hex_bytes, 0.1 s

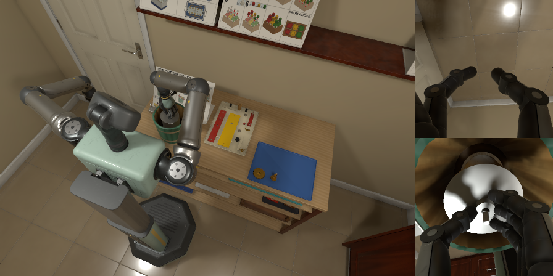R -202 1122 872, 3 100 -4, 87 -4 -49, 21, tips 0 -18 145, 23 14 146, 0 21 148, -23 14 146. L -680 1275 965, -1 100 1, -50 1 -87, 19, tips 0 19 145, 23 -102 129, 0 -17 147, -23 -103 129. Base. Camera 1327, 2 85 53, 100 -3 0

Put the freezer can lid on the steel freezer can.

80580D802800800800F1E8007F3801800816800800800800800816800800800800800800800D93800800800800800800800800800800800800800800800
